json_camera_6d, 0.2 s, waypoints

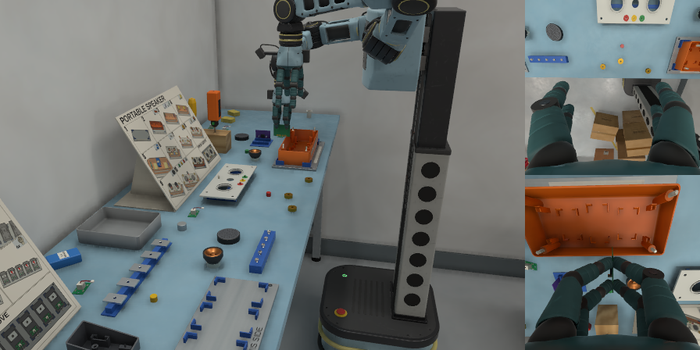R 70 -181 1664, 0 92 39, -23 38 -90, 0, tips 19 -5 130, 19 6 130, -19 6 130, -19 -5 130. L 73 -206 1229, 1 92 39, 22 -38 90, 112, tips 19 66 131, 19 -66 131, -19 -66 131, -19 66 131. Base. Camera 597, -1 -92 -39
{"right": {"position": [0.070, -0.181, 1.664], "rotation": [0.974, 0.087, -0.211, -0.228, 0.382, -0.896], "gripper": 0.000, "thumb": [0.019, -0.005, 0.130], "index": [0.019, 0.006, 0.130], "middle": [-0.019, 0.006, 0.130], "ring": [-0.019, -0.005, 0.130]}, "left": {"position": [0.073, -0.206, 1.229], "rotation": [-0.975, -0.077, 0.206, 0.220, -0.378, 0.899], "gripper": 0.112, "thumb": [0.019, 0.066, 0.131], "index": [0.019, -0.066, 0.131], "middle": [-0.019, -0.066, 0.131], "ring": [-0.019, 0.066, 0.131]}, "base": [0.000, 0.000, 0.000]}

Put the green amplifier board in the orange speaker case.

{"right": {"position": [0.107, -0.154, 1.609], "rotation": [0.974, 0.081, -0.213, -0.228, 0.378, -0.897], "gripper": 0.000, "thumb": [0.019, 0.023, 0.110], "index": [0.019, -0.033, 0.095], "middle": [-0.019, -0.034, 0.094], "ring": [-0.019, 0.033, 0.096]}, "left": {"position": [0.073, -0.206, 1.229], "rotation": [-0.976, -0.079, 0.205, 0.220, -0.377, 0.900], "gripper": 0.112, "thumb": [0.019, 0.066, 0.131], "index": [0.019, -0.066, 0.131], "middle": [-0.019, -0.066, 0.131], "ring": [-0.019, 0.066, 0.131]}, "base": [0.000, 0.000, 0.000]}
